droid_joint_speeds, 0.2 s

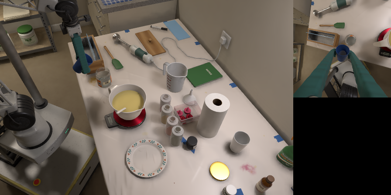R joints -47 -12 126 16 66 -10, 257 354 187, -17 18 -97, 75 -62 -24, 72. Torso joints 182. Camera 968 -380 1041, -26 58 -77, 91 40 0

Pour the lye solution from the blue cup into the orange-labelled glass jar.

[0.00, 0.00, 0.00, 0.00, 0.00, 0.00, 0.67, 0.000]
